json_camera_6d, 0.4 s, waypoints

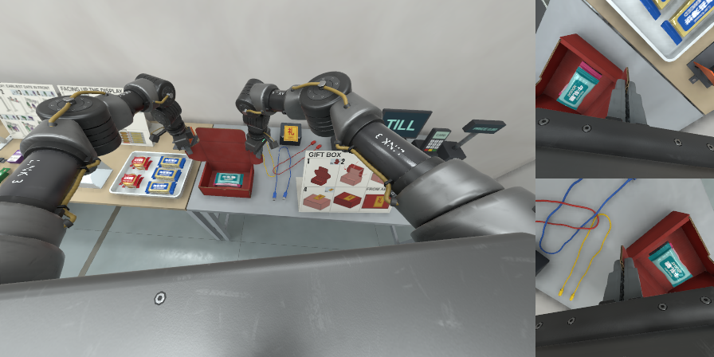R -37 -102 773, 0 51 86, -53 73 -43, 2. L -344 -121 784, 0 51 86, -40 -79 46, 2. Base. Camera 797, 0 -52 -86
{"right": {"position": [-0.037, -0.102, 0.773], "rotation": [0.847, 0.460, -0.267, -0.532, 0.730, -0.429], "gripper": 0.002}, "left": {"position": [-0.344, -0.121, 0.784], "rotation": [-0.914, 0.346, -0.210, -0.405, -0.788, 0.464], "gripper": 0.002}, "base": [0.000, 0.000, 0.000]}

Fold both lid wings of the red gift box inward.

{"right": {"position": [-0.056, -0.086, 0.763], "rotation": [0.511, 0.741, -0.436, -0.860, 0.440, -0.260], "gripper": 0.000}, "left": {"position": [-0.327, -0.104, 0.774], "rotation": [-0.627, 0.670, -0.396, -0.779, -0.538, 0.323], "gripper": 0.000}, "base": [-0.001, 0.000, -0.001]}
